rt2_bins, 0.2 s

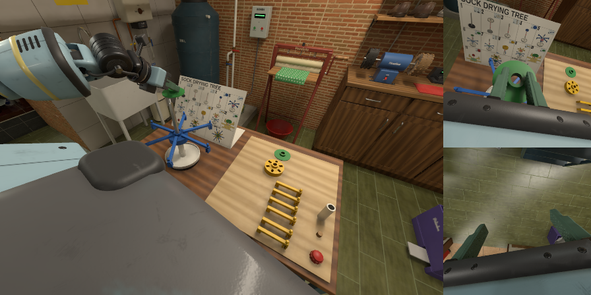R 366 -403 1197, 1 1 -100, 86 51 1, 110. L 430 537 1186, 76 12 -63, 16 -99 1, 29. Base. Head 39 44. Camera 107 52 1423, 56 46 -69, 63 -78 0

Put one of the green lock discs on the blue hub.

0 128 128 128 128 128 128 0 118 137 127 128 128 128 255 128 128 128 128 128
